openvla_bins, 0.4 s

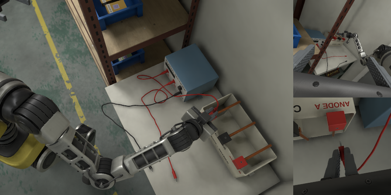R 241 55 861, 66 -36 66, -66 -69 29, 11. L -457 -308 818, 92 37 -9, -34 70 -63, 110. Base. Camera 1027, -1 -38 -92

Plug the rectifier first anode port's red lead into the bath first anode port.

127 132 137 130 128 128 0 128 128 128 128 128 128 255 128 128 128
